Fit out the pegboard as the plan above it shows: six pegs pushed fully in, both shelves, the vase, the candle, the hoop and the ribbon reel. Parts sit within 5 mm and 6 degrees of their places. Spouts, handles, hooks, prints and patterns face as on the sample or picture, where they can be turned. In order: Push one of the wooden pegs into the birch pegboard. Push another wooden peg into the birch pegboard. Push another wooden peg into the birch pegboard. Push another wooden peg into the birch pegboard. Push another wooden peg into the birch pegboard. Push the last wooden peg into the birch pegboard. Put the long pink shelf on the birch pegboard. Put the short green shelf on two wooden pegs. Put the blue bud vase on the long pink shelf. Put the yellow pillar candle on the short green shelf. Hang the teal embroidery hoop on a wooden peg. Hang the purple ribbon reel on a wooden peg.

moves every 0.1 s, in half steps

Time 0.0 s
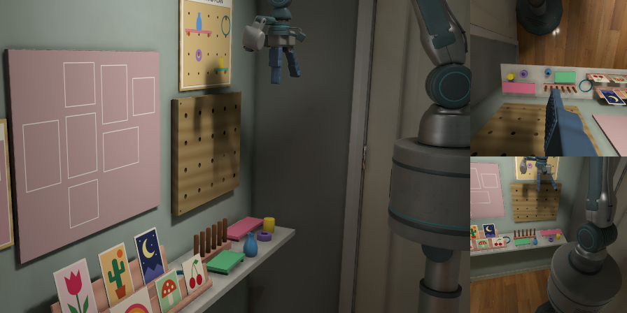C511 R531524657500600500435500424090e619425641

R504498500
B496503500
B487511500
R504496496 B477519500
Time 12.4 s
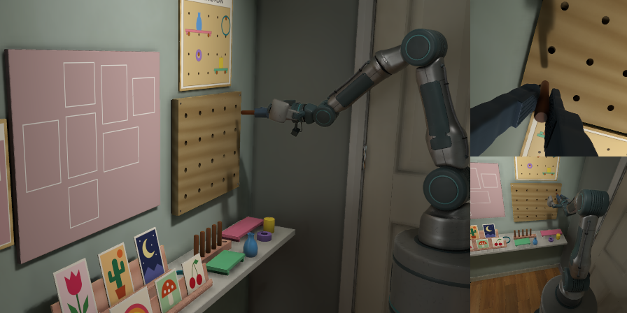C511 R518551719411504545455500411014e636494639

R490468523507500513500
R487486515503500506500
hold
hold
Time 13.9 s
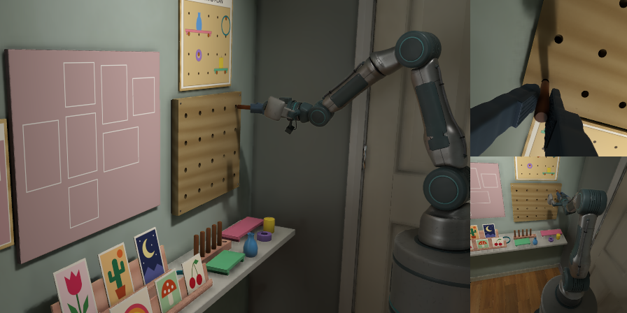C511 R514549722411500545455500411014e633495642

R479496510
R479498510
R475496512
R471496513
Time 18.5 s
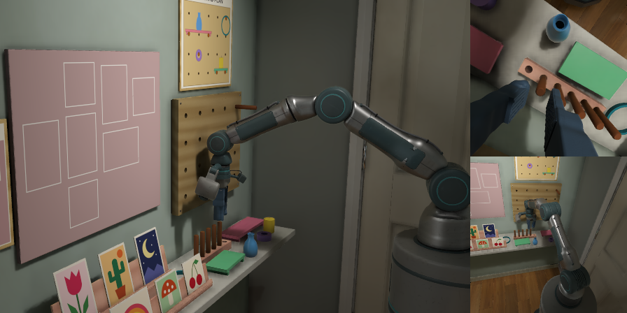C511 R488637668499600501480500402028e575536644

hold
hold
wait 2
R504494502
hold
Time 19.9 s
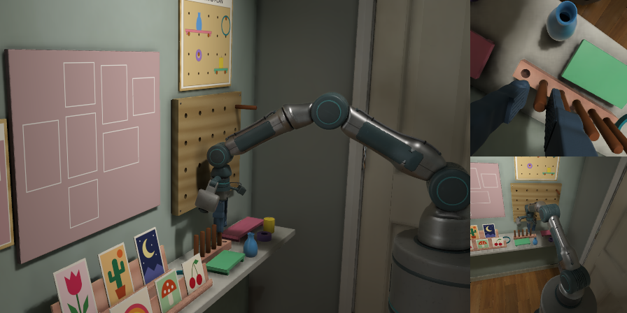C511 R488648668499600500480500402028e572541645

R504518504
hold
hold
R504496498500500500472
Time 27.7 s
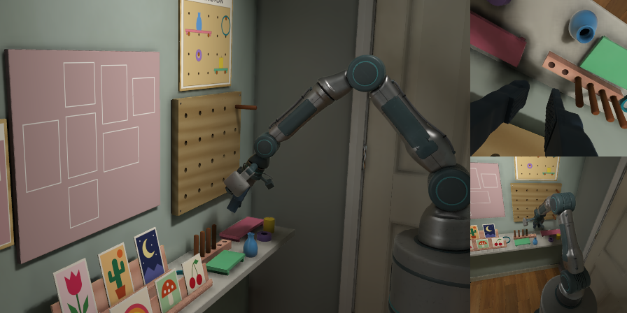C511 R498631675460590515474505404028e597513642

R468514459487496467500
R468514459487496467500
R468512459489496467500
R468512459489496469500
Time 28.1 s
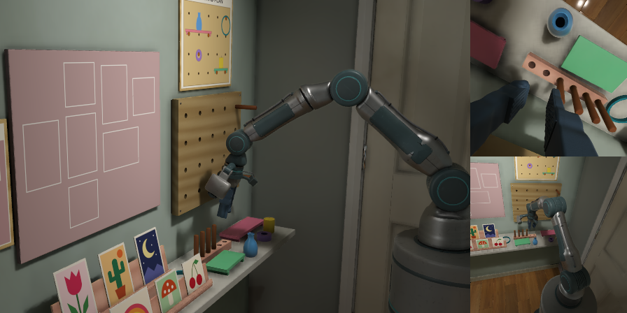C511 R490634666483598507478503403028e584523641

R468512459489496471500
R475510465490496475500
R482508474494496481500
R493502487
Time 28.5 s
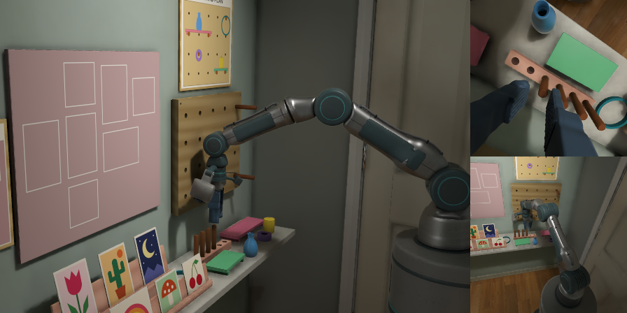C511 R484637660499600501480500402028e574537640

R500498496498500498500
hold
hold
R502516500
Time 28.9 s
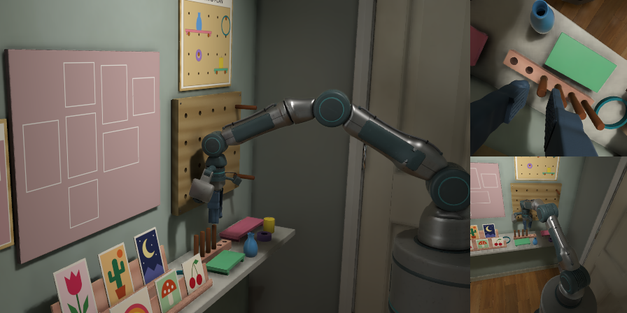C511 R484637660499600500480500402028e573538640

R500534500
R502550500
R502550502
R504544504
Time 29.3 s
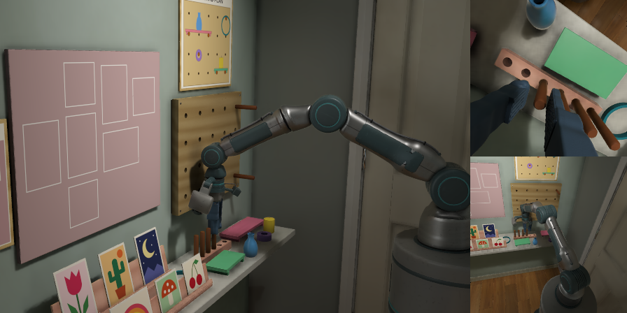C511 R484647660499600500480500402028e570543641

R504534504
R504518502
hold
hold
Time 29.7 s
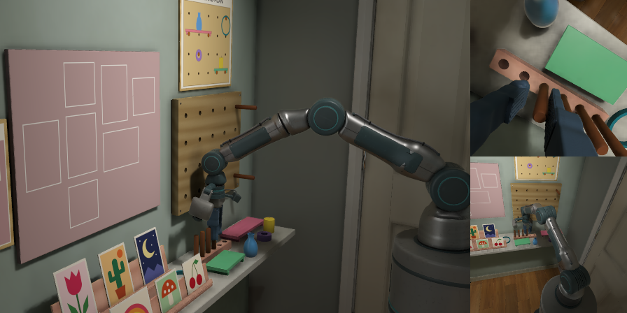C511 R484651660499600500480500402028e569545641

R502494500500500500472
R502496500
hold
hold
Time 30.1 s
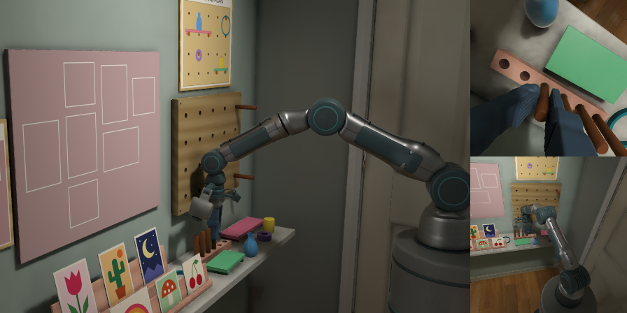C511 R484651660499600500480500402014e569545641

hold
hold
R502492500
R504472500
R504450502500500502500
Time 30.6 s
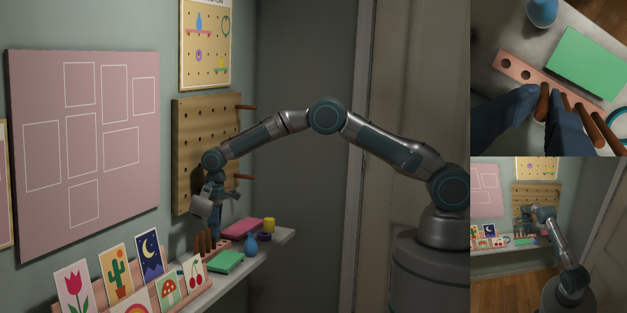C511 R484648660499600500480500402014e570544641

R509438509501502510500
R512438517504504518500
R519450528507504527500
R521466534511506535500
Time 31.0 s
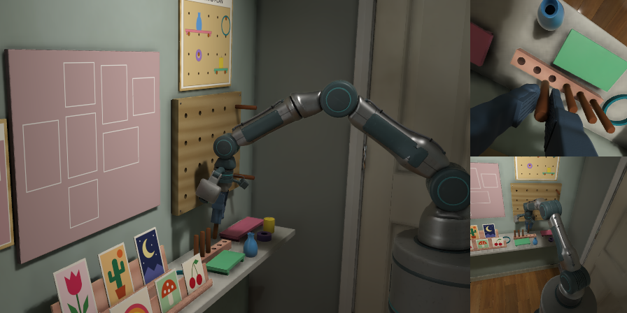C511 R487637665485599504478501403014e578531641

R523476536510506539500
R523476534510506539500
R523476536512506537500
R521476536512506537500
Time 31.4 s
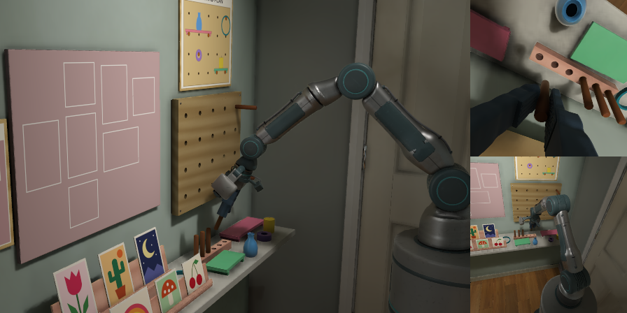C511 R491633672459590513473502404014e590518641

R521476536512506539500
R523474536512506539500
R523474534512506539500
R523474536512506539500
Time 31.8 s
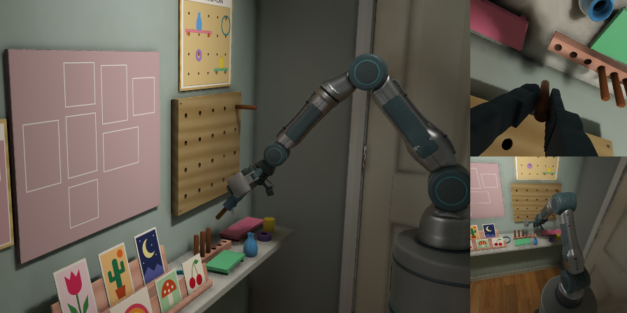C511 R495628679437574522469502405014e598512642

R524474539512506537500
R524472539514508538500
R525472537514508540500
R525472537514508540500
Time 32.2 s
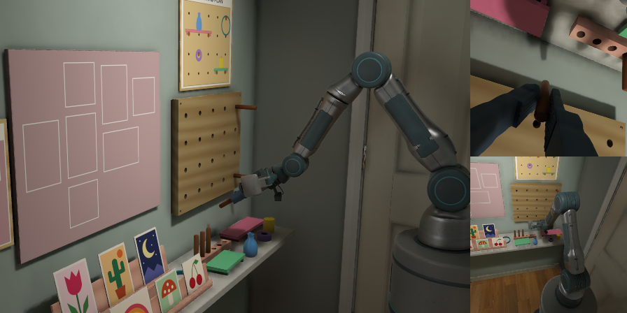C511 R500623686421552532464501407014e601510645

R525472537514506540500
R525472537514506538500
R527472537516506538500
R527472535516508540500
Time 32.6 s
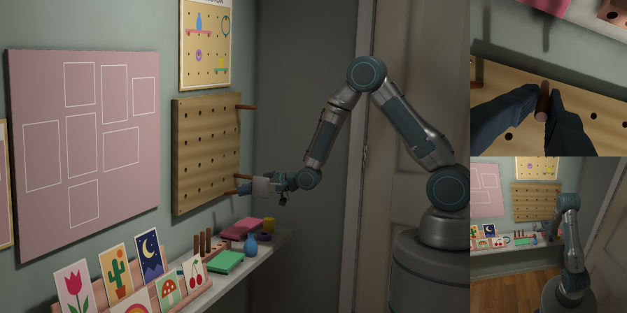C511 R505618694412527539460501409014e599513650

R525472535516508540500
R521474532516506538500
R505478531513504529500
R491486527508504519500
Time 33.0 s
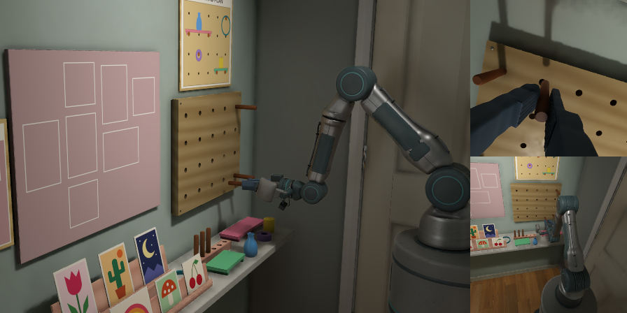C511 R508613700410502544456500410014e593521657

R488490517505502511500
R495494506
hold
hold
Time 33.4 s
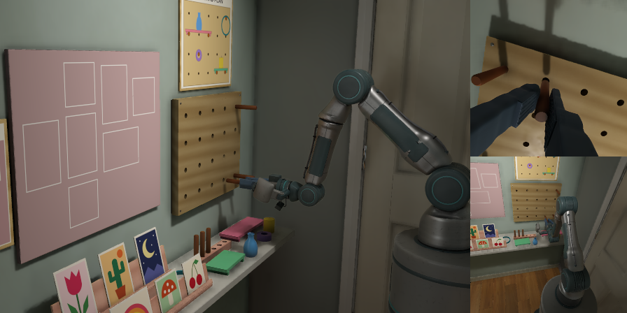C511 R507613702410499545455500410014e591523658

R494498503
R485498507
R479498510
R479496510
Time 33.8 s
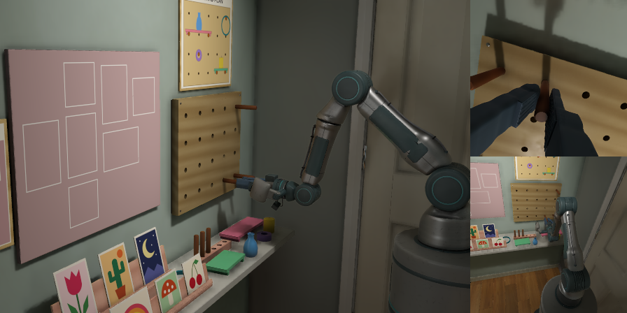C511 R503613703410499545455500410014e590524658

R479496512
R475496514
R468496515
R468496515
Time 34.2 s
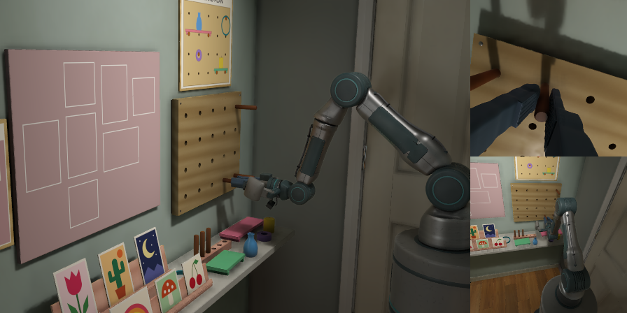C511 R498613706411499545455500411014e589526659

R481496510
R485496509
hold
hold
R492496503
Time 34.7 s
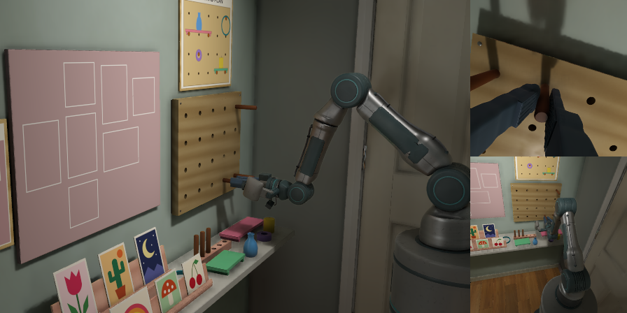C511 R498613706411499545455500411014e589527659

R498496500500500500514
R500496500
hold
hold
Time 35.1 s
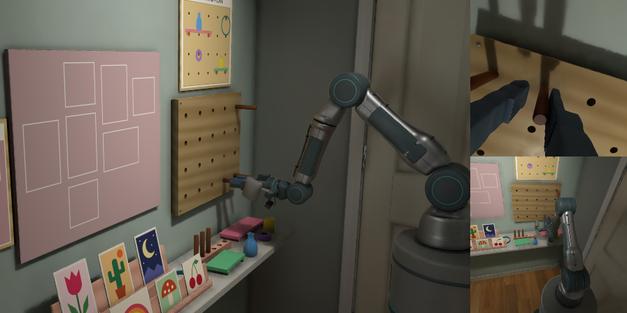C511 R498613706411500545455500411028e589526659

R508494497
R523496486
R541498474
R562500458498498498500
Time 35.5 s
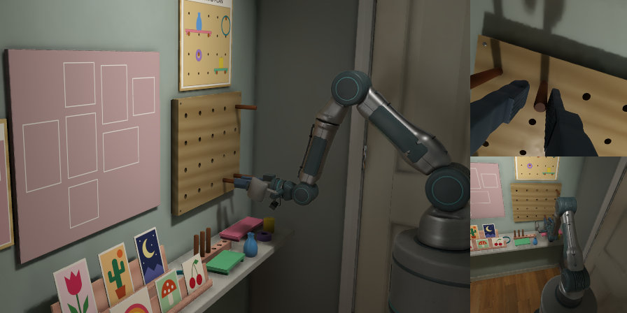C511 R503613702411500545455500411028e590525658

R571502451495498491500
R543508450490496481500
R504516454487494471500
R480520458483492464500
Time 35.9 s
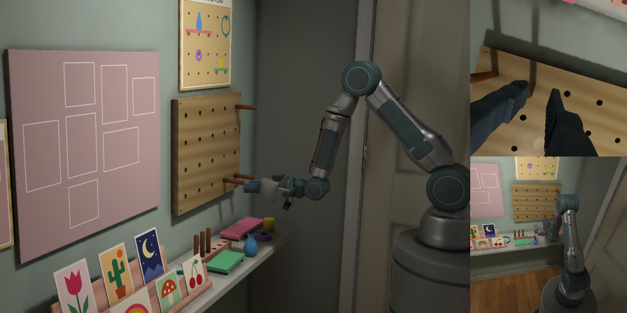C511 R509616693410516541458500409028e596517653

R478520458483492464500
R480518456483492464500
R480520454484492462500
R480518454484492462500
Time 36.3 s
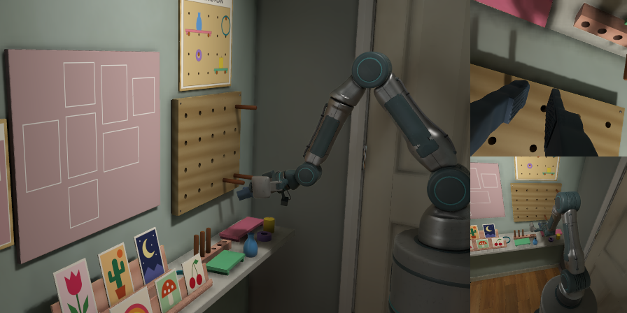C511 R504621684416543533463499407028e601510645

R480518456486492462500
R482518456486492462500
R482520454486492462500
R482518456488492463500
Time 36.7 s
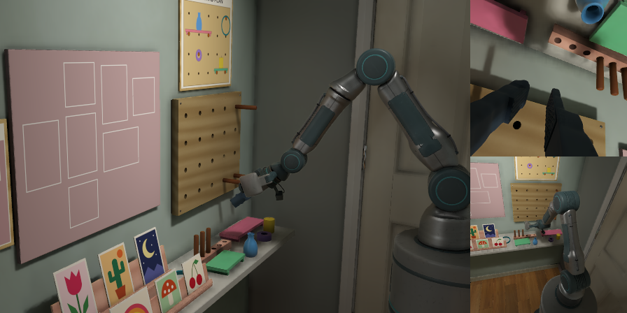C511 R500625675429566524468499405028e603508641

R482518456488492463500
R484516458488494463500
R484516458489494463500
R484516456489494465500
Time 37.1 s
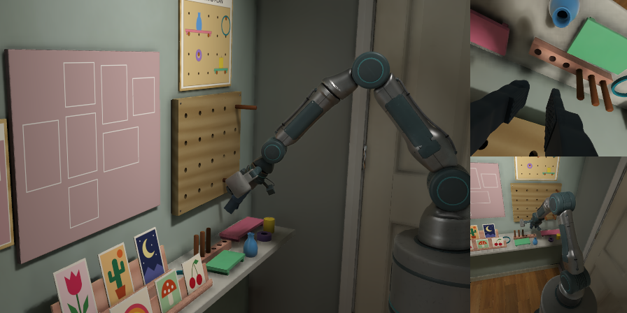C511 R495629667448584515472500404028e599510638

R482516458489494465500
R479514464491494467500
R475514467491494467500
R473514467491494465500
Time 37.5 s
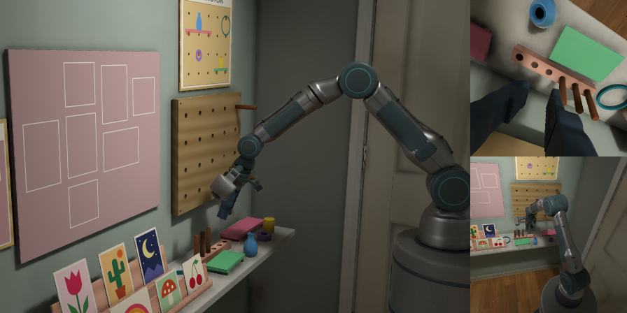C511 R490633659469595508475500403028e590517637

R471512469491494465500
R467512469491494465500
R467512471493496467500
R470510477495496473500
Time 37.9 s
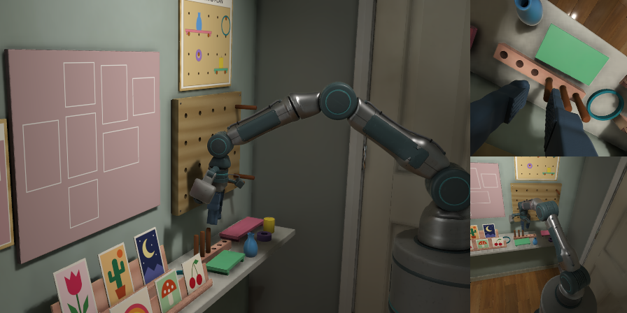C511 R483636653493600502479500402028e576533636

R478506482496496482500
R489500491497498492500
hold
R504496500
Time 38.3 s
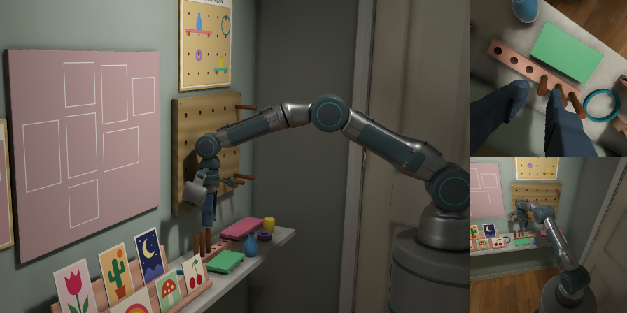C511 R480637651499600500480500402028e570542636

hold
R502502500
R502516500
R502532500
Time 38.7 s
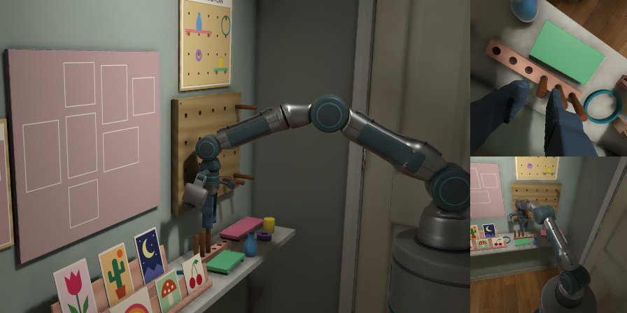C511 R480639651499600500480500402028e570542636

R504546500
R504550502
R504546502
R504536504
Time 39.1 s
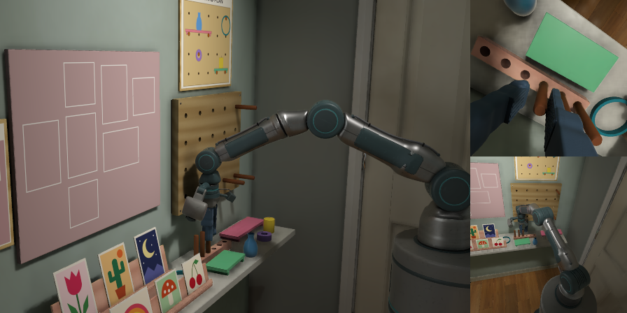C511 R480649651499600500480500402028e568546637

R504518502
R504504502
hold
R502496500500500500472
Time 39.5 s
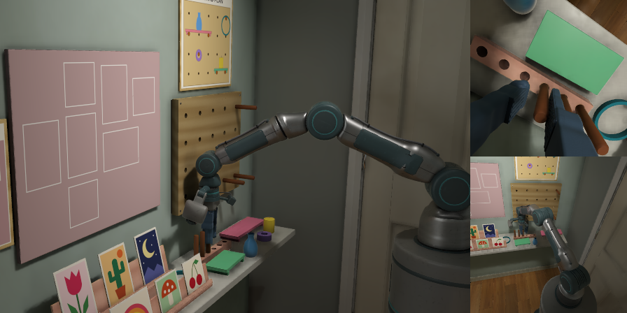C511 R480651652499600500480500402028e567547637

hold
hold
hold
hold
hold
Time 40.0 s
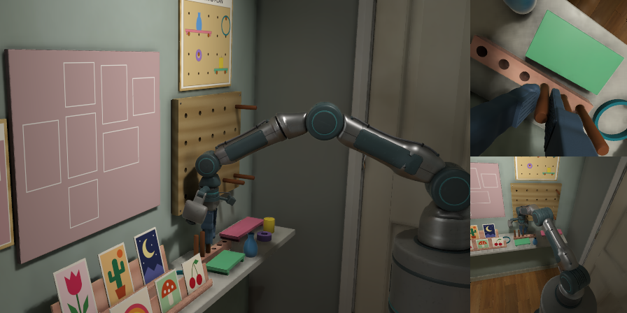C511 R480651652499600500480500402014e567548637

R502492500
R502472500
R504448500500500502500
R508428505501502508500
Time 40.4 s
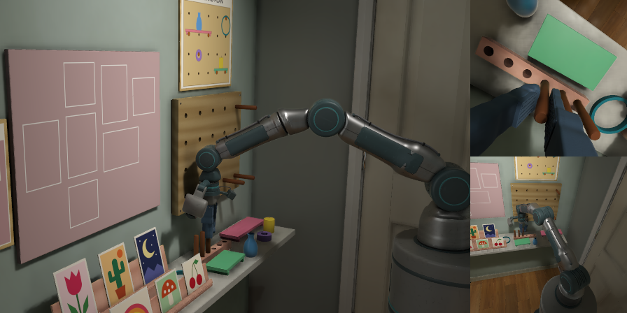C511 R480645652498600500480500402014e568545637

R511420511500502516500
R516422520502504526500
R518428526503504534500
R519434528506506541500
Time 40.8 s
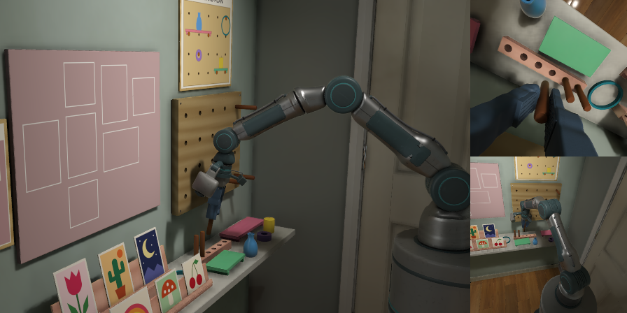C511 R483630656478598502478497403014e580528637

R520436526506506541500
R518438524508506539500
R518438526508506539500
R517438528508508539500
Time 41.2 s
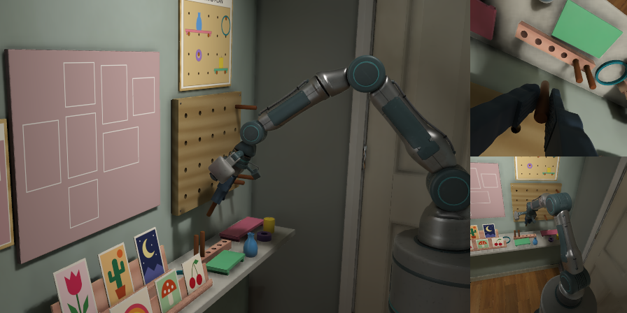C511 R486618661452587509474496403014e595513636

R517436528510508539500
R518436526512508539500
R518438524512508539500
R518440524512506537500
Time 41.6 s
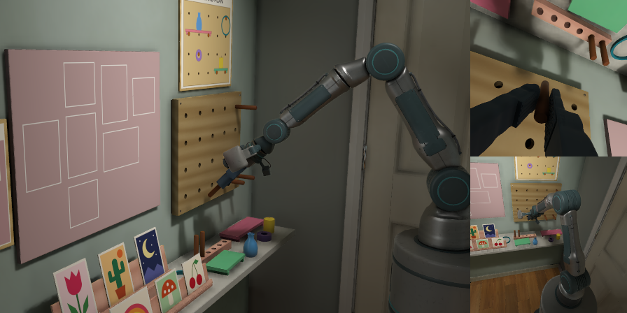C511 R489605666431570518470495405014e607504635

R518442526513506533500
R518444526513508533500
R518444524513508533500
R518444522513508533500
